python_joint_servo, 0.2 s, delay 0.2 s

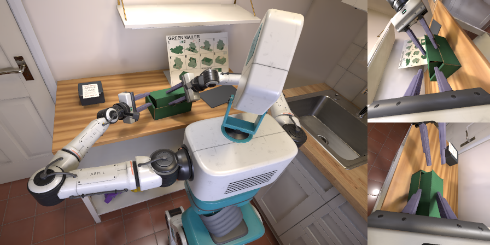R joints 96 23 -83 109 68 -63 -11, 502 87 116, 49 52 -70, 80 6 60, 50. L joints 90 89 -93 126 -56 19 -106, 492 204 133, 64 -71 -30, -45 -2 -89, 40. Torso joints 308. Base. Camera -276 339 767, 65 -29 -71, -32 -94 9
right.servo_j([1.684, 0.399, -1.449, 1.900, 1.184, -1.096, -0.198])
right.gripper.move(0.050)
left.servo_j([1.576, 1.552, -1.619, 2.194, -0.985, 0.332, -1.858])
left.gripper.move(0.040)
torso.move(0.308)
base.move(0.000, 0.000, 0.000)

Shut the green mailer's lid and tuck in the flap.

right.servo_j([1.752, 0.235, -1.382, 1.559, 1.609, -1.352, -0.334])
right.gripper.move(0.070)
left.servo_j([1.656, 1.535, -1.487, 2.042, -1.378, 0.648, -1.397])
left.gripper.move(0.036)
